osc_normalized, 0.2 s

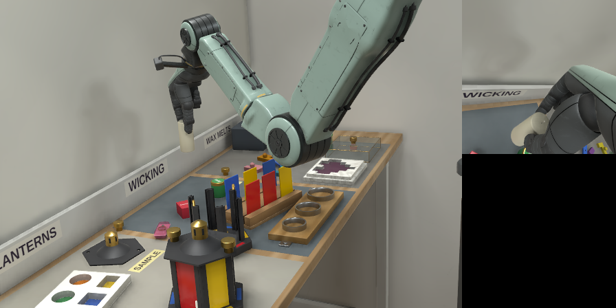R 724 -90 214, 1 0 -100, 91 -41 1, 16, tips 20 32 148, 20 81 149, 8 54 76, -14 51 68. Base. Camera -370 801 562, 69 -66 -29, -70 -71 -8

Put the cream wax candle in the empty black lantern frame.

[-0.251, 0.143, 0.001, -0.002, 0.010, 0.110, 0.99, 0.000, 0.000, 0.000, 0.000, 0.000, 0.000, 0.000, 0.000, 0.000, 0.000, 0.000, 0.000, 0.000, 0.000, 0.000]
